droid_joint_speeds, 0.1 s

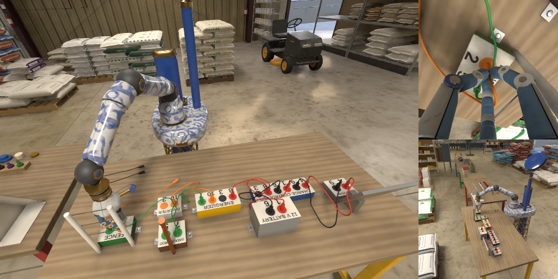R joints 17 57 -8 70 10 51 -28, 615 -209 79, 6 0 -100, 100 2 6, 2, tips 0 -8 147, 10 5 147, -7 3 147. Torso joints 578. Base. Camera 1035 108 714, -80 8 -60, 14 99 -6

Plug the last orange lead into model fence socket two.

[0.00, 0.09, 0.01, -0.06, 0.00, -0.03, 0.01, 1.00, 0.000, 0.000, 0.000, 0.000, 0.000, 0.000, 0.000, 0.000, 0.000, -0.001, 0.000, 0.000, 0.00]
